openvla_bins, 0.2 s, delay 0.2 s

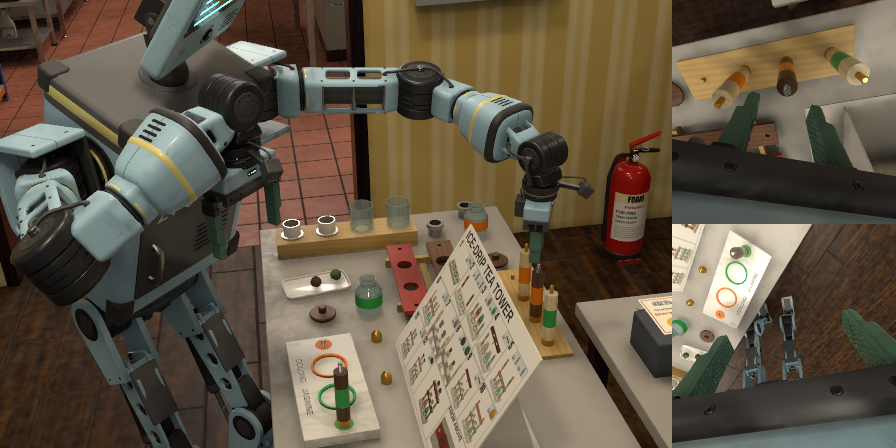R -133 14 1282, 6 87 48, -60 42 -68, 110. L 396 50 1689, 6 87 49, -31 48 -82, 48. Base. Camera 1055, -6 -87 -48

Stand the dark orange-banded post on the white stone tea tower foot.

128 128 128 128 128 128 255 128 129 128 128 128 128 112 128 128 128
